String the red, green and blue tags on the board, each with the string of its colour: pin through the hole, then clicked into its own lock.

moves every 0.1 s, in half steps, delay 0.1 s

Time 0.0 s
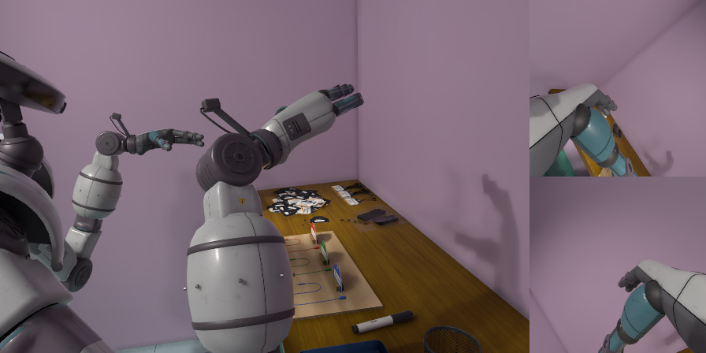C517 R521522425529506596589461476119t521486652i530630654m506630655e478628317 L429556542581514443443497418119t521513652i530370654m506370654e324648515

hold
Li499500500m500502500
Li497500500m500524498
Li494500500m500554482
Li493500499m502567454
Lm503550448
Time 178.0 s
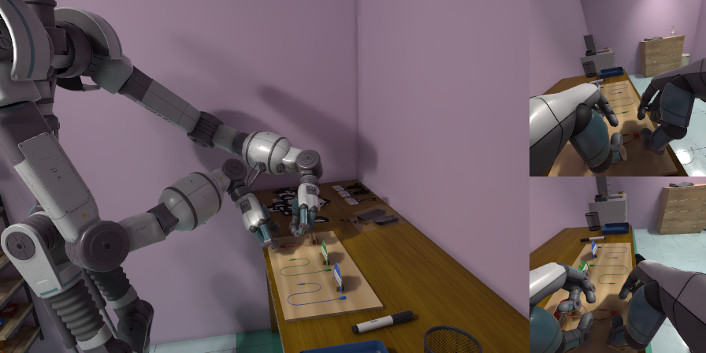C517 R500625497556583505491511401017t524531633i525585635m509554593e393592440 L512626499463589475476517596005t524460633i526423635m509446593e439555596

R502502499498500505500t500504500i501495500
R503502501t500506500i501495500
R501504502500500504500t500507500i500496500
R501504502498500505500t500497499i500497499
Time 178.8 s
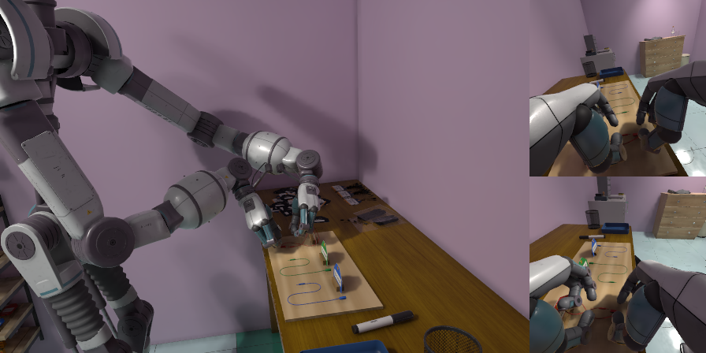C517 R501626497550587503491508401008t524536633i527575635m509554593e396591443 L512626499463589475476517596005t524460633i526423635m509446593e439554596

R502504499498500505500t500502499i500499499
Rt501504498i501496498m500500498
R501504502498502505500t500502500i500501500m500500501
R501504502498502505500t500501500i500499500m499500500
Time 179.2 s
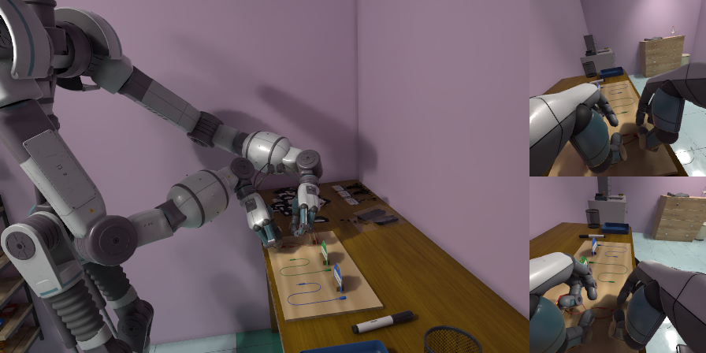C517 R501627497547588502490507401001t525541632i527572634m509554592e397591443 L512626499463589475476517596005t524460633i526423635m509446593e439554596

R503502501498500505500t499500501i499502501m500500501
R502502499
R502502499500500504500
R502502499498500505500
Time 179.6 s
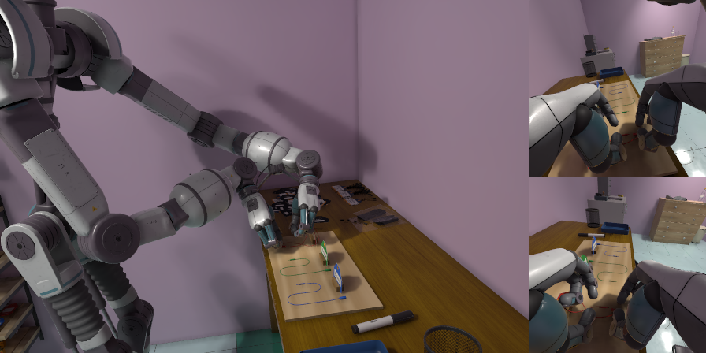C517 R501628497544590500490506401002t524542633i527574635m509554593e399590445 L512626499463589475476517596005t524460633i526423635m509446593e439554596

R503502501498500505500e514494501
R503504501498500505500e520492494
Re516494496
R502504499500500504500
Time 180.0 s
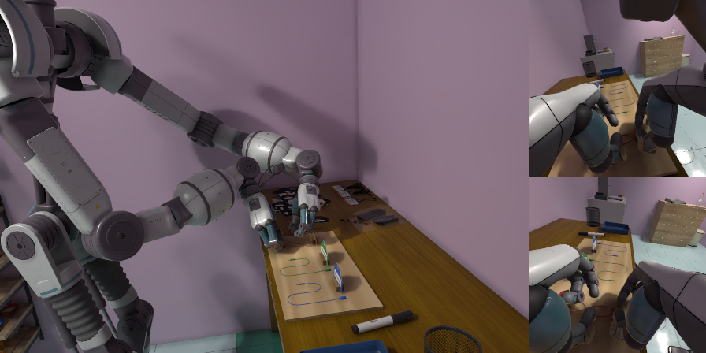C517 R501628497541591499489504401002t524542633i527574635m509554593e401589445 L512626499463589475476517596005t524460633i526423635m509446593e439554596

hold
R501500502499502503500
hold
R500500500500500500500
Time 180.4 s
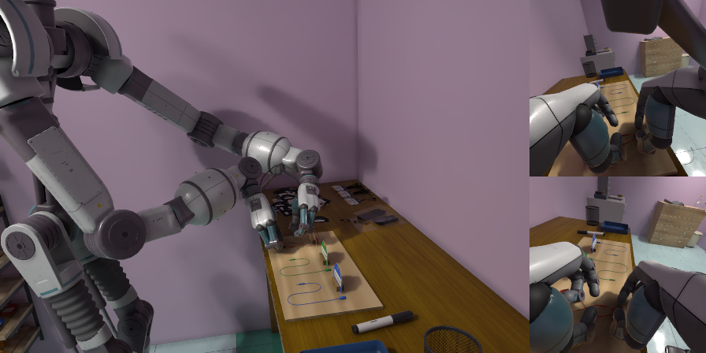C517 R501629497538592499488503401002t524542633i527574635m509554593e402589445 L512626499463589475476517596005t524460633i526423635m509446593e439554596

hold
hold
L500500500
hold
R501498502
